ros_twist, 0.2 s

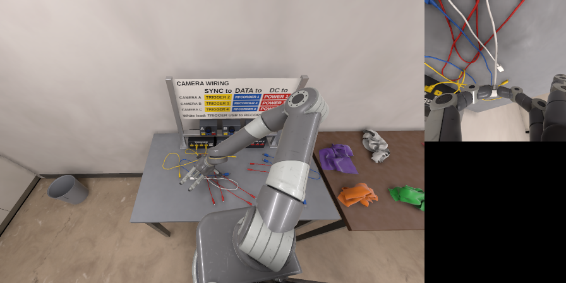R 482 161 116, 23 37 -90, -74 66 8, 8, tips 0 -18 158, 30 119 162, 0 13 160, -30 126 155. Base. Camera 14 145 988, 61 -9 -79, -14 -99 0

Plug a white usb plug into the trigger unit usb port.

twist: {linear: {x: 0.155, y: -0.133, z: -0.065}, angular: {x: 0.00, y: 0.02, z: -1.24}}
gripper: {position: 0.000}
thumb: {thumb_x: 0.000, thumb_y: 0.000, thumb_z: 0.000}
index: {index_x: 0.000, index_y: 0.000, index_z: 0.000}
middle: {middle_x: 0.000, middle_y: 0.000, middle_z: 0.000}
ring: {ring_x: 0.000, ring_y: 0.000, ring_z: 0.000}
cmd_vel: {linear: {x: 0.000, y: 0.000}, angular: {z: 0.00}}
